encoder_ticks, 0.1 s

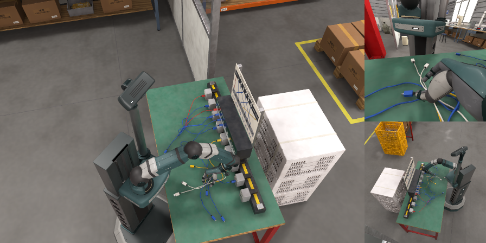R joints -48 59 78 93 -129, 357 274 58, 9 -60 -80, -99 -16 1, 17, tips 15 24 124, 15 70 126, 6 43 74. Torso joints 628. Base. Camera 722 -526 1874, -34 50 -80, 84 54 -2
1505,2724,2940,3105,582,17,15,24,124,15,70,126,6,43,74,628,0,0,2048

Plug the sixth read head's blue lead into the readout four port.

1504,2729,2939,3096,583,17,15,24,124,15,70,126,6,43,74,628,0,0,2048
